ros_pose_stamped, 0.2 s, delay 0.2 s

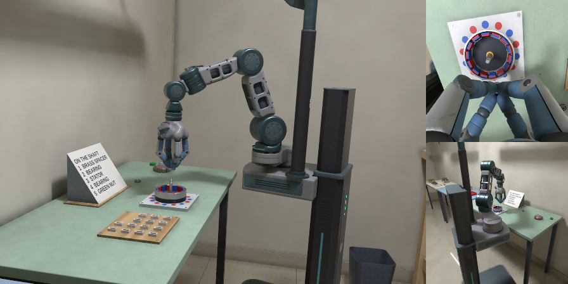R 336 412 130, 1 -1 -100, 79 -61 1, 6, tips 0 -12 155, 12 0 155, 0 12 155, -13 0 155. Base. Camera -429 1643 456, 43 -89 -16, -89 -45 5
pose: {position: {x: 0.3360, y: 0.4116, z: 0.1297}, orientation: {x: 0.897, y: 0.442, z: 0.002, w: 0.004}}
gripper: {position: 0.0058}
thumb: {thumb_x: 0.0000, thumb_y: -0.0124, thumb_z: 0.1551}
index: {index_x: 0.0120, index_y: 0.0000, index_z: 0.1548}
middle: {middle_x: 0.0000, middle_y: 0.0123, middle_z: 0.1550}
ring: {ring_x: -0.0128, ring_y: 0.0000, ring_z: 0.1550}
base: {forward: 0.0000, left: 0.0000, turn_left: 0.000}

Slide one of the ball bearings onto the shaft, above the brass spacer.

pose: {position: {x: 0.3139, y: 0.4501, z: 0.1166}, orientation: {x: 0.897, y: 0.442, z: 0.002, w: 0.002}}
gripper: {position: 0.0000}
thumb: {thumb_x: 0.0000, thumb_y: -0.0045, thumb_z: 0.1511}
index: {index_x: -0.0020, index_y: 0.0000, index_z: 0.1468}
middle: {middle_x: 0.0000, middle_y: -0.0016, middle_z: 0.1469}
ring: {ring_x: 0.0011, ring_y: 0.0000, ring_z: 0.1469}
